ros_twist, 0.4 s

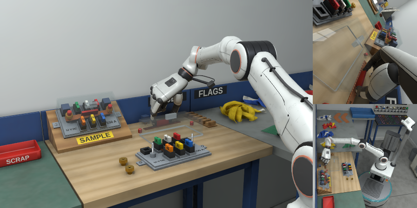R 443 -661 27, 22 -27 -94, 78 63 0, 33, tips 21 28 177, 22 103 178, 9 62 98, -14 57 88, -30 57 79. Base. Camera 310 536 415, 12 -96 -26, -99 -12 -2

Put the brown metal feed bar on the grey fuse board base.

twist: {linear: {x: -0.003, y: 0.008, z: 0.073}, angular: {x: 0.00, y: 0.00, z: 0.00}}
gripper: {position: 0.019}
thumb: {thumb_x: 0.000, thumb_y: 0.000, thumb_z: 0.000}
index: {index_x: 0.000, index_y: 0.000, index_z: 0.000}
middle: {middle_x: 0.000, middle_y: 0.000, middle_z: -0.012}
ring: {ring_x: -0.001, ring_y: 0.003, ring_z: -0.012}
little: {little_x: -0.002, little_y: 0.003, little_z: -0.007}
cmd_vel: {linear: {x: 0.000, y: 0.000}, angular: {z: 0.000}}
